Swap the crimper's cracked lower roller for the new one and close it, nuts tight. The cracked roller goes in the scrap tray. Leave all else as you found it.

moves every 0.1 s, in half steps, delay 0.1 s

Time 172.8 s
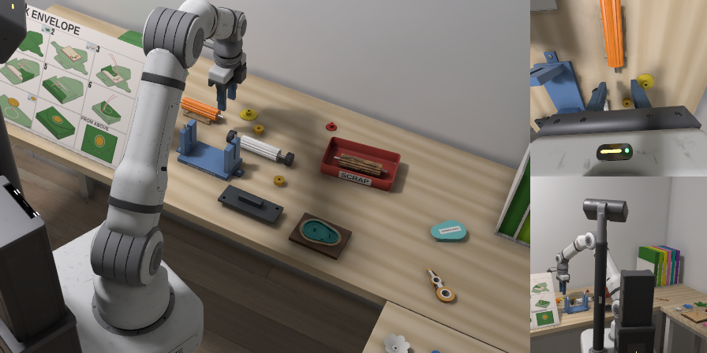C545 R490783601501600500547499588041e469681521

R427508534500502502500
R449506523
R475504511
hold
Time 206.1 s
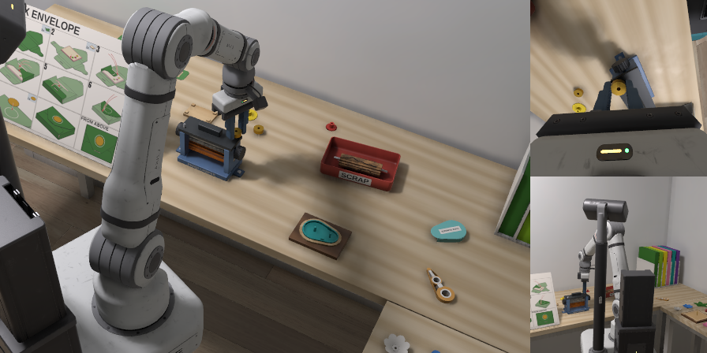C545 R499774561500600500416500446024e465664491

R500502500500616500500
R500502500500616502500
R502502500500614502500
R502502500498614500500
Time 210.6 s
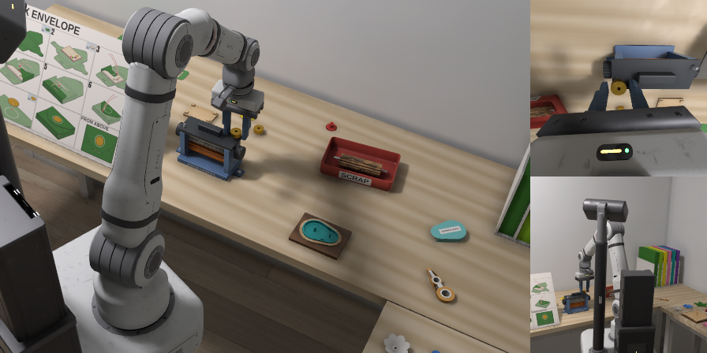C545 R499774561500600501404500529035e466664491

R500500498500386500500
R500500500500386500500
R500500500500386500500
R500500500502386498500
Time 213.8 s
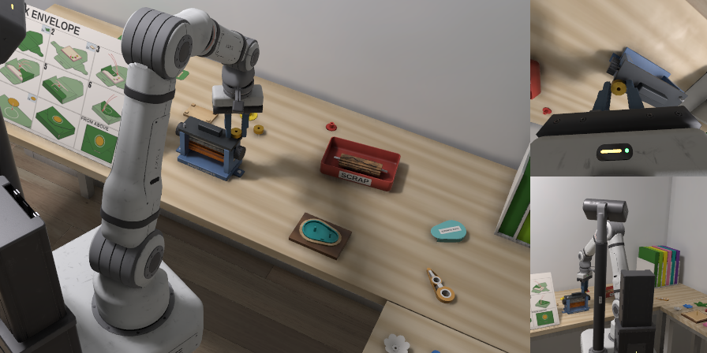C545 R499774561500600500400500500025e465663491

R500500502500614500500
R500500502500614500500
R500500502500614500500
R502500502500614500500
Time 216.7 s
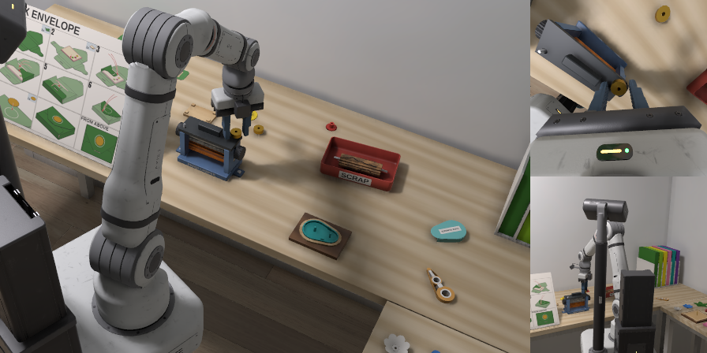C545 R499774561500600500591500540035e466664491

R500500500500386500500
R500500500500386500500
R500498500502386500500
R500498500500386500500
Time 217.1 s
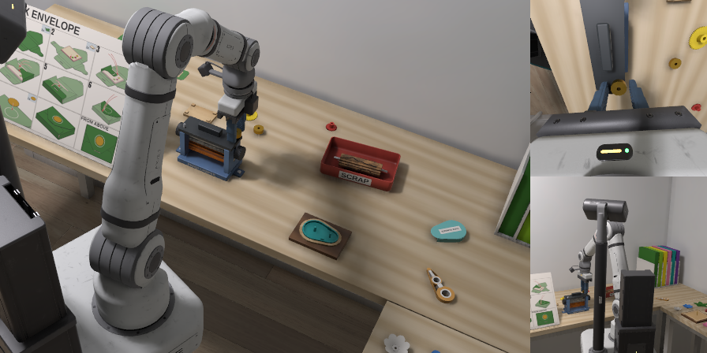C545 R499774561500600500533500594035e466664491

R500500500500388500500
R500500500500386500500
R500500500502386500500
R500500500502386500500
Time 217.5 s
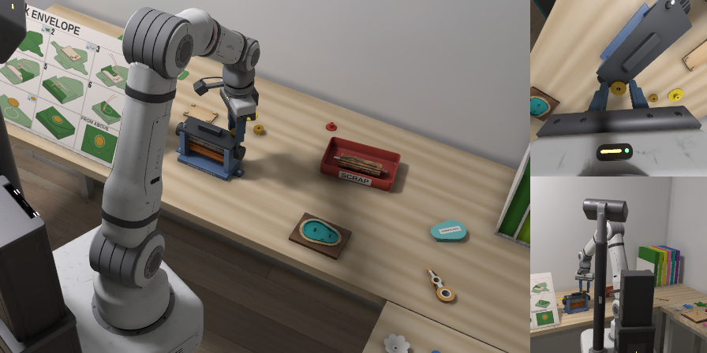C545 R499774561500600500455500589035e466664492

R500500500500388500500
R500500500500386498500
R500500500500386498500
R500498498500386500500
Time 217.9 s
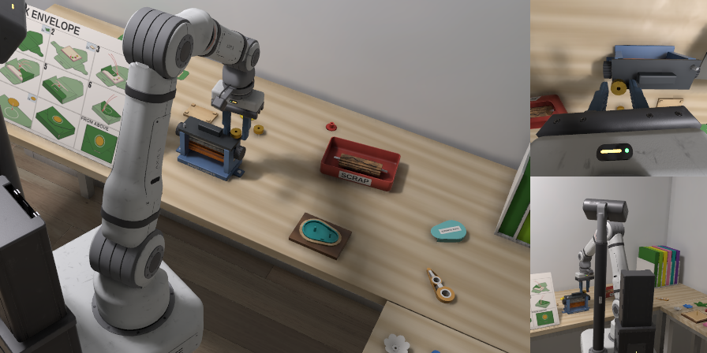C545 R499774561500600500404500528035e466664492

R500500500500386500500
R500500500502386500500
R500500500502386500500
R500498500500388500500
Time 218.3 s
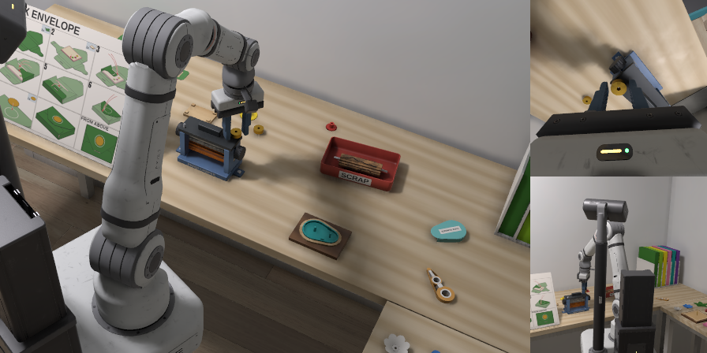C545 R499774561500600500413500450035e466664491

R500500500500388500500
R500500500500386500500
R500500498502386500500
R500500500502386500500
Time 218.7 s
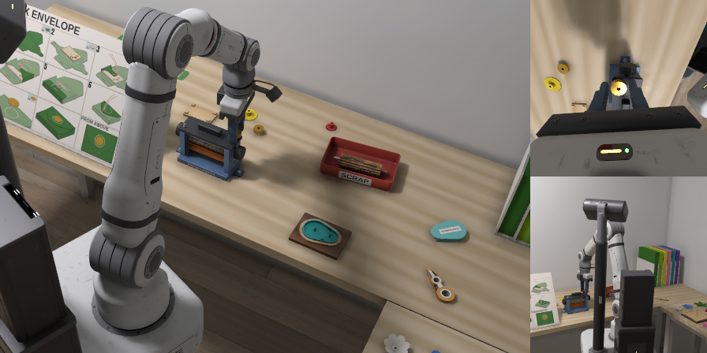C545 R499774561500600500476500403035e466664492

R500500500500386498500
R500500500500390498500
R500500500500424500500
R500498500500466500500
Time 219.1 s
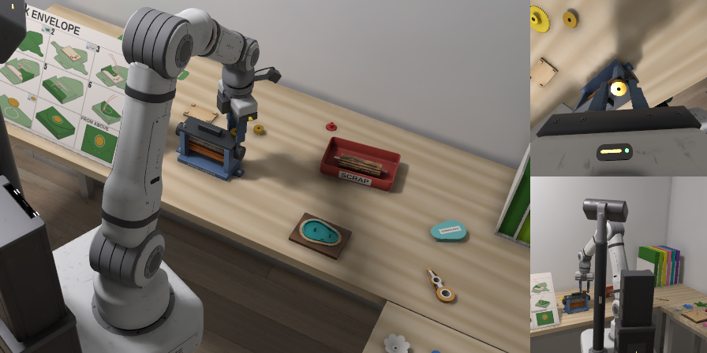C545 R499774561500600500552500414035e466664492

hold
hold
R500500500500500500478
hold
hold
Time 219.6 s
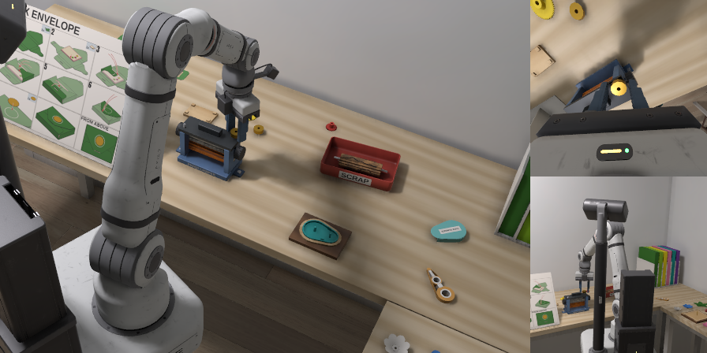C545 R499774561500600500558500418035e466664492

hold
hold
hold
R500500500502504500500
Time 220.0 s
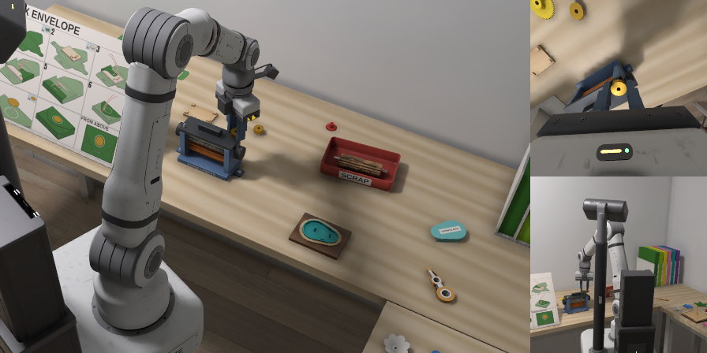C545 R499774561500600500558500418026e466664492

R500500500500538500500
R500500500500580502500
R500500500500606502500
R500500500500612500500
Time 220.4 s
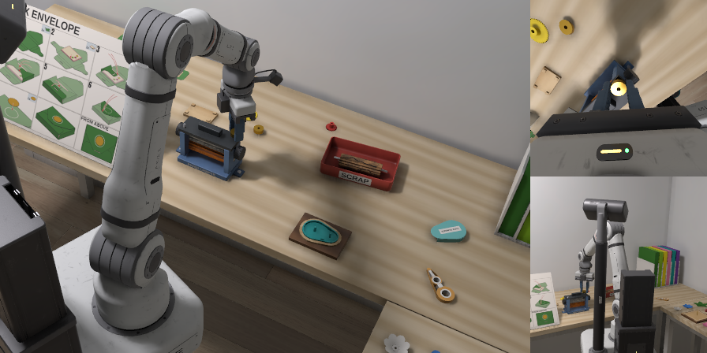C545 R499774561500600500525500403026e466664492

R500500500500614500500
R500500500500614500500
R500500500500614500500
R500500500500614500500
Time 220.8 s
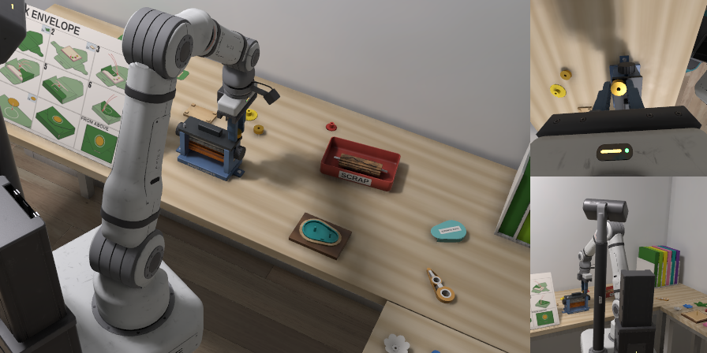C545 R499774561500600500447500415026e466664491

R500500500500614500500
R500500500500612500500
R500500500500612502500
R500500500500614502500
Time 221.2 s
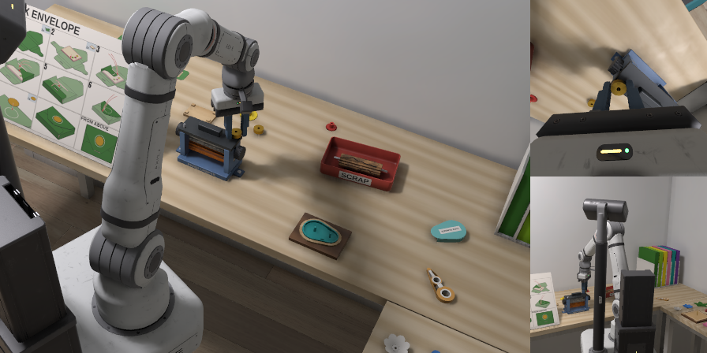C545 R499774561500600500402500480026e465664491

R500500500498614502500
R500500500498614502500
R500500500500614502500
R500500500500614500500
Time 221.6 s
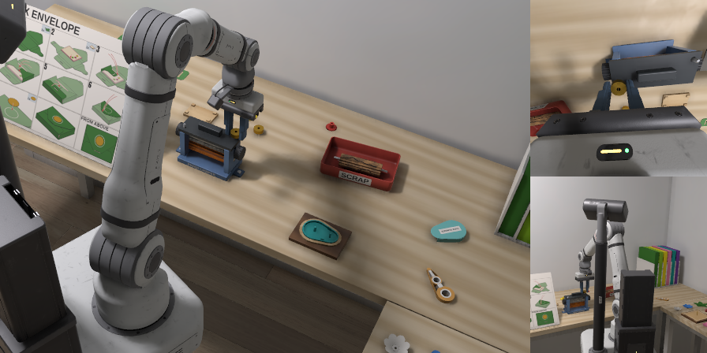C545 R499774561500600500418500557026e466664491

R500500500500614500500
R500500500500614500500
R502500500500614500500
R502500500500614502500
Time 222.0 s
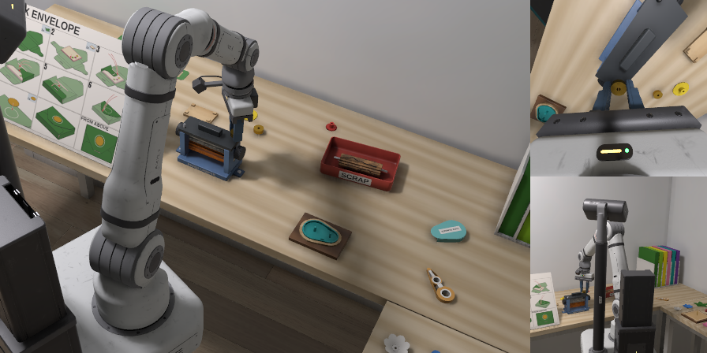C545 R499774561500600500485500599026e465664491

R502500500500614502500
R502500500500614500500
R502500500498614500500
R502500500498614500500
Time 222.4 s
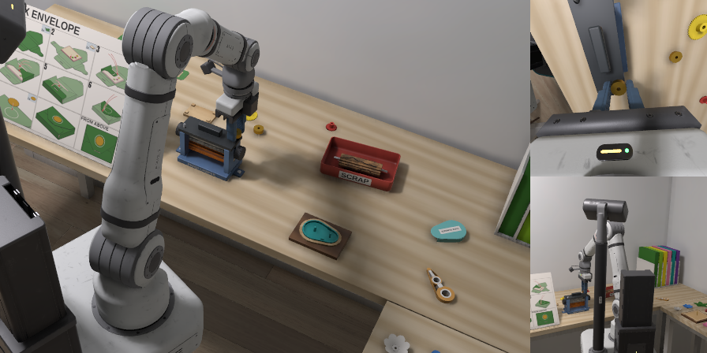C545 R499774561500600501562500579026e466664491

R502500500498614500500
R500500500498610500500
R500500498500576500500
R500500498500534500500
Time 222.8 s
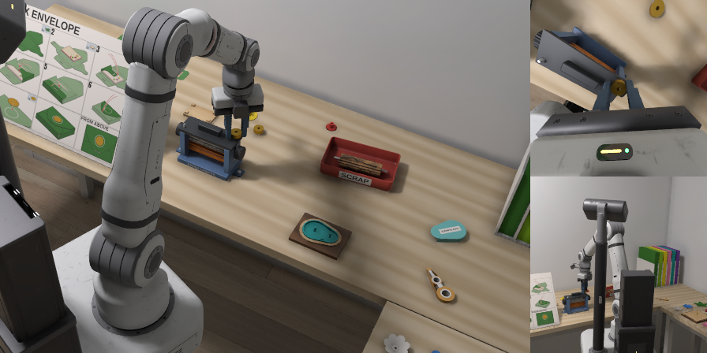C545 R499774561500600500599500513026e466664492

hold
hold
R500500498500500500510
R500500498500500500509
hold
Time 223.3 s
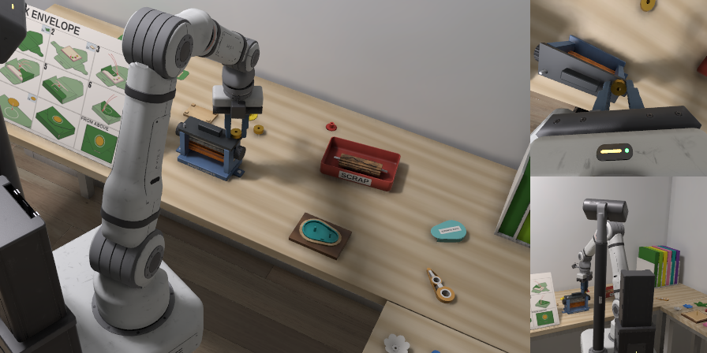C545 R499774561500600501600500505026e466664491

hold
R500500502500496500500
R500500502500462500500
R500500500500420500500
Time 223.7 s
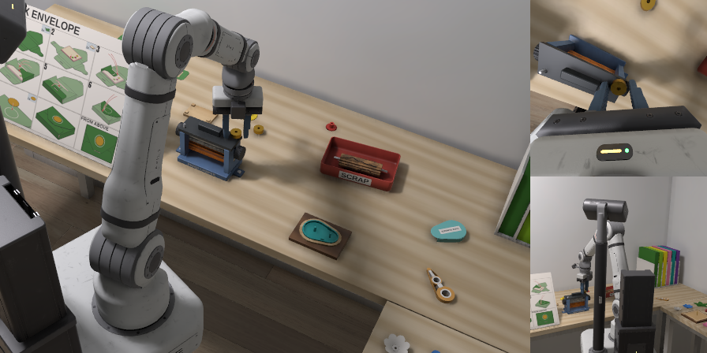C545 R499774561500600501600500506035e466664491

R500500498500394500500
R500498498500388500500
R500498500500386500500
R500500502500386500500
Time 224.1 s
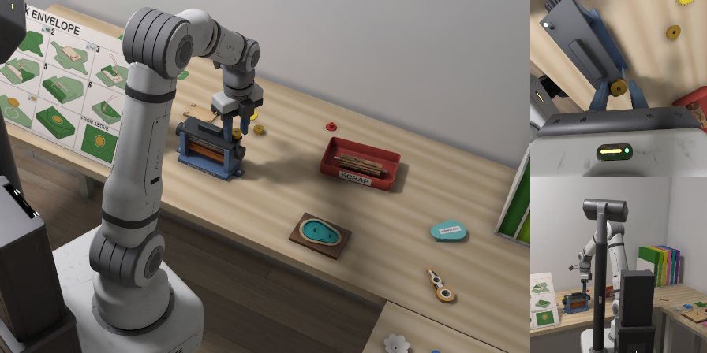C545 R499774561500600500575500566035e466664491

R500500500502386500500
R500500500502386500500
R500498498500386500500
R500500500500388498500
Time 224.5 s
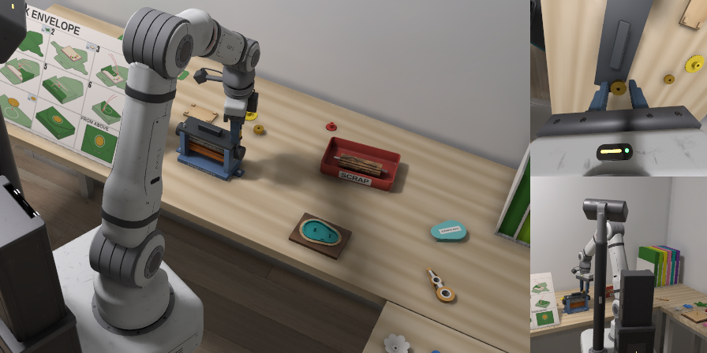C545 R499774561500600501504499600035e466664491

R500500500500388500500
R500500500500386500500
R500500500500386500500
R500500500502386500500
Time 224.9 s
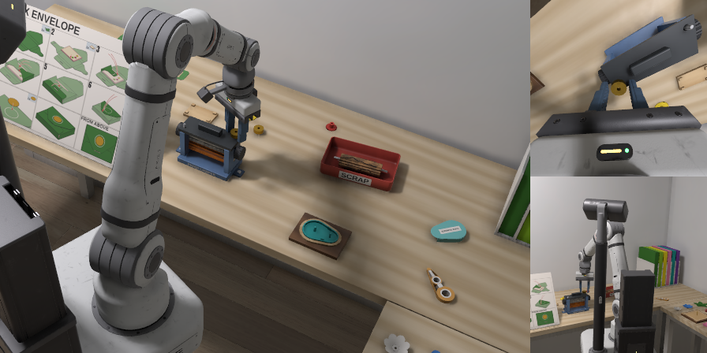C545 R499774561500600500430500572035e466664492

R500500500502386500500
R500500500500386500500
R500500500500386498500
R500498500500386500500
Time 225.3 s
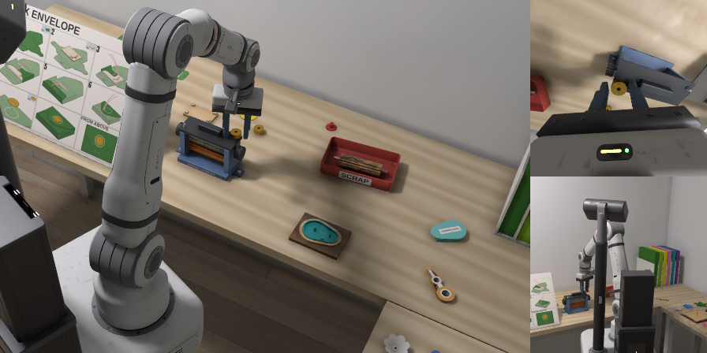C545 R499774561500600500400500499035e466664492

R500498498500388500500
R500500500500388500500
R500500500502386500500
R500500500502386500500
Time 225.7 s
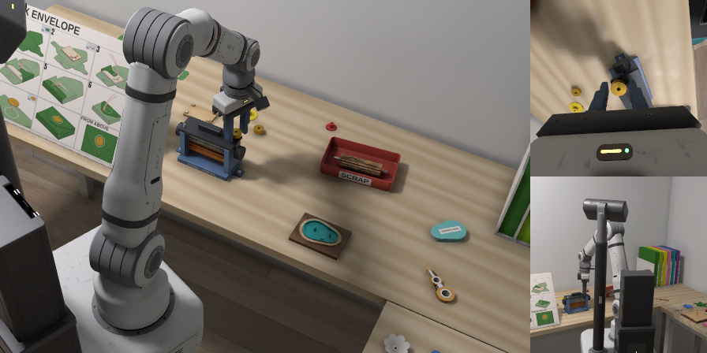C545 R499774561500600500432500427035e466664492

R500500500502386500500
R500500500500386500500
R500500500500386500500
R500500500500390500500
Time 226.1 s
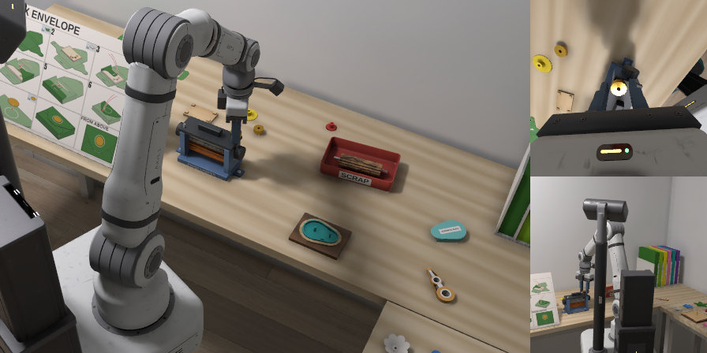C545 R499774561500600500507500400035e466664492

R500500500502424500500
R500498500502466500500
hold
hold
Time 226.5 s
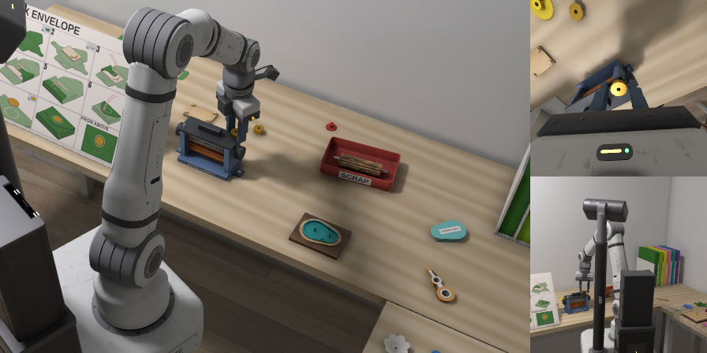C545 R499774561500600500557501418035e466664492

R500500500500500500478
hold
hold
hold
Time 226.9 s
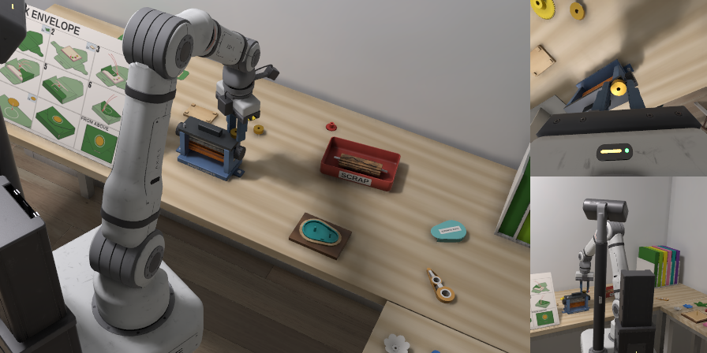C545 R499774561500600501558501418026e466664491

hold
hold
R500500500500504500500
R500500500500536500500
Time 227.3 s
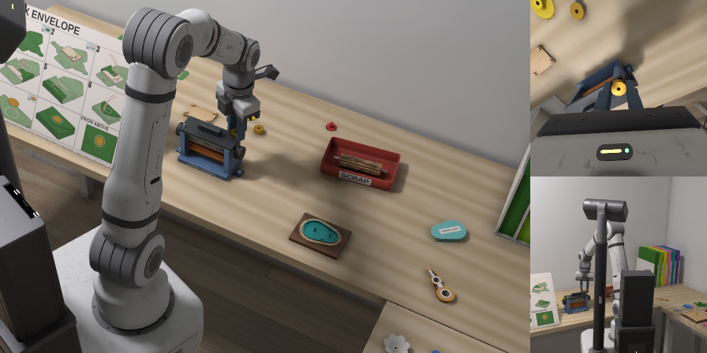C545 R499774561500600501558501418024e466664491

R500500500498580500500
R500500500498606500500
R500500500498612500500
R500500500498614500500
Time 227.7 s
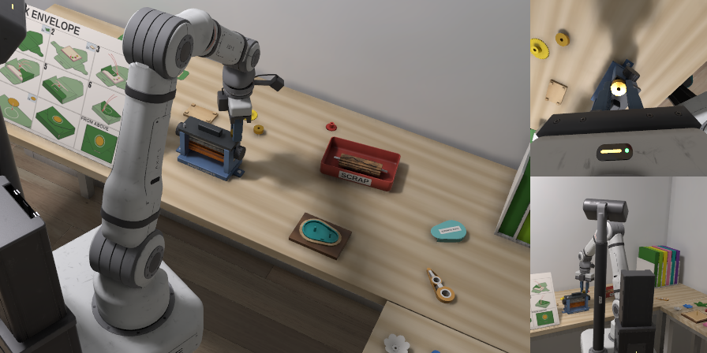C545 R499774561500600500505500400024e466664491

R500500500498614500500
R500500500498614500500
R500500500498614500500
R500500500498614500500
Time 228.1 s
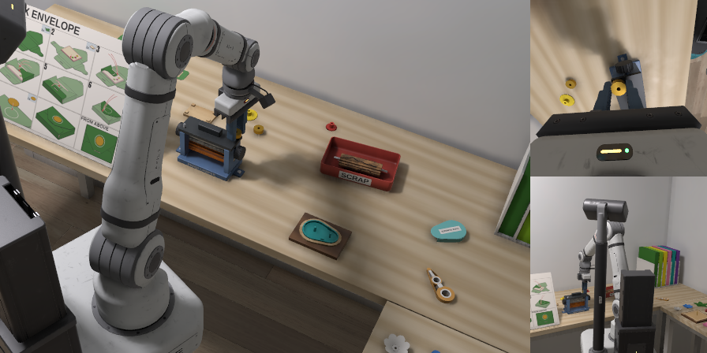C545 R499774561500600500431500428024e466664491

R500500500498614502500
R500500500500614502500
R500502500500614502500
R500502500500614502500
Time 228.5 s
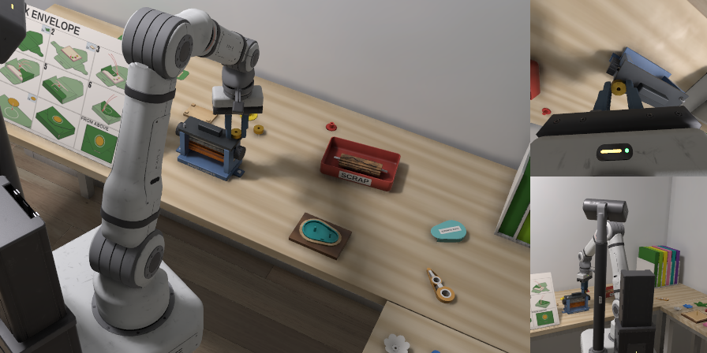C545 R499774561500600500400500500024e466664491

R500502500500614502500
R500502500500614502500
R500502500500614502500
R500502500500614502500
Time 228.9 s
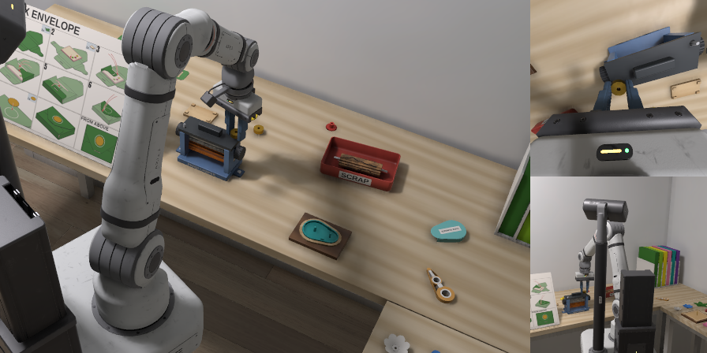C545 R499774561501600500431500573024e465664491

R500502500500614502500
R500502500500614502500
R502502500500614502500
R502502500500614502500
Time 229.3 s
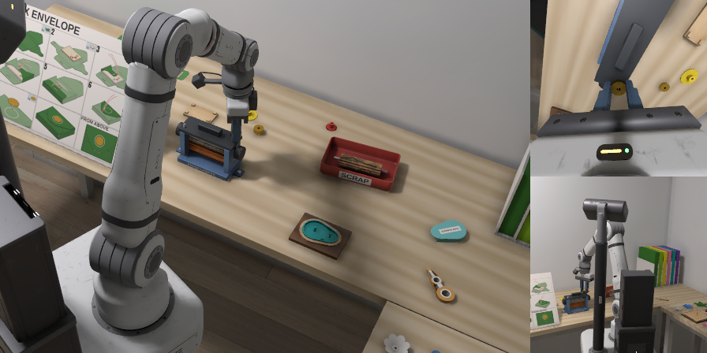C545 R499774561501600500506500600024e465664492

R502502500500614502500
R502502500500614502500
R502502500500614500500
R502502500500614500500
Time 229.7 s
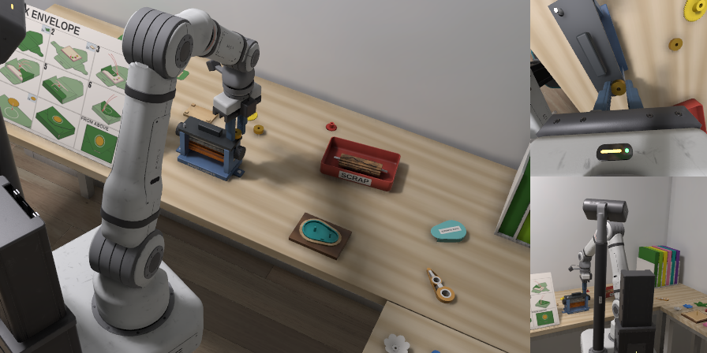C545 R499774561500600500576500565024e466664492

R500502500498610500500
R500502500498576500500
R500502498500534500500
hold
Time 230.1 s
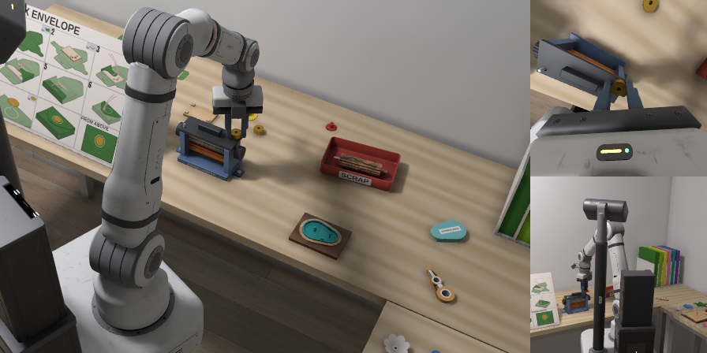C545 R499774561500600500600500507024e466664492

hold
R500502498500500500511
hold
R500500500
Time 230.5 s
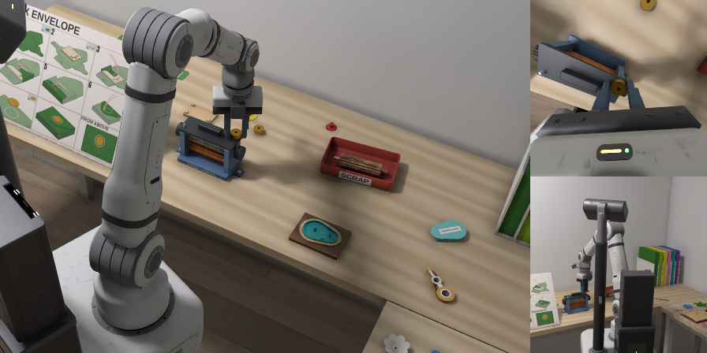C545 R499775561500600500600500505032e466664492

hold
R500498500500496500500
R500500500500462500500
R500500500500420500500
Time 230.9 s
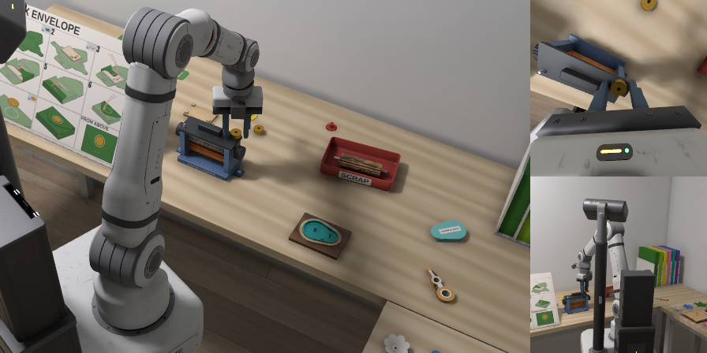C545 R499775561500600500600500508035e466664492

R500500500500394500500
R500500500500388500500
R500500500500386500500
R500500500500386500500
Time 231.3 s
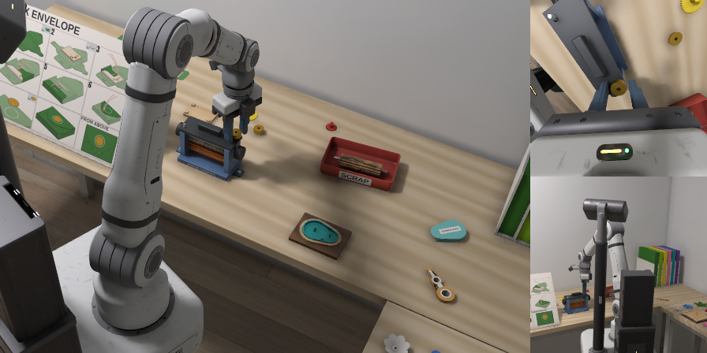C545 R499775561500600500568500573035e466664492

R500500500500386500500
R500500500500386500500
R500500500500388500500
R500498500500388500500
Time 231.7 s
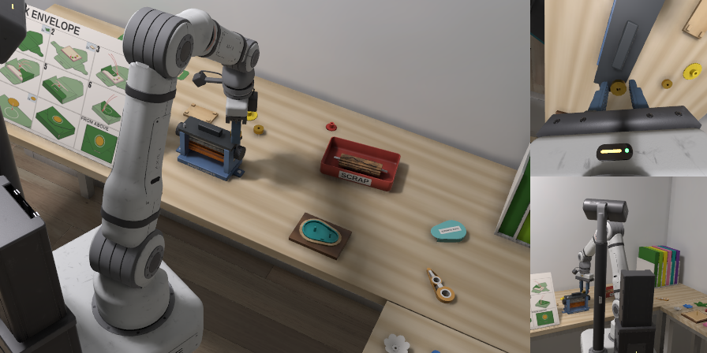C545 R499775561500600500493500600035e466664492

R500498500500386500500
R500500500500386500500
R500500498500386500500
R500500498500386500500
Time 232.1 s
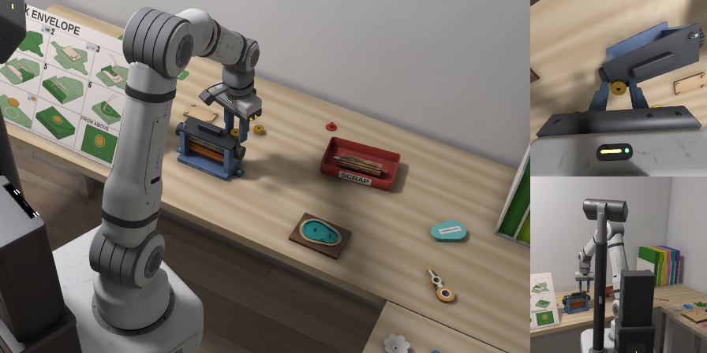C545 R499775561500600500423500564035e466664492

R500500500500386500500
R500500500500386500500
R500500500500386500500
R500498500502388500500
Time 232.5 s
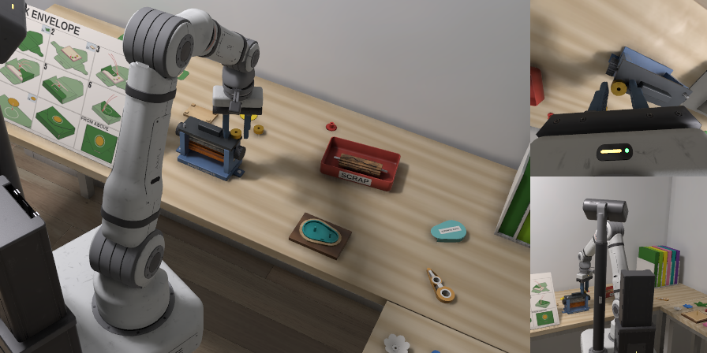C545 R499775561500600500401500488035e466664492

R500500500502388500500
R500500500500386500500
R500500500500386500500
R500500500500386500500
